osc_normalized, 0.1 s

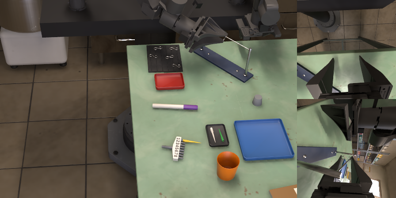R 410 170 103, 48 83 -30, 22 22 95, 29. L 308 299 31, -4 2 -100, -5 100 3, 75. Camera 1648 -173 1043, -72 6 -69, 8 100 1

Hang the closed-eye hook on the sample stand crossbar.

[0.000, 0.000, 0.000, 0.000, 0.000, 0.000, 0.25, 0.000, 0.000, 0.000, 0.000, 0.000, 0.000, -1.00]
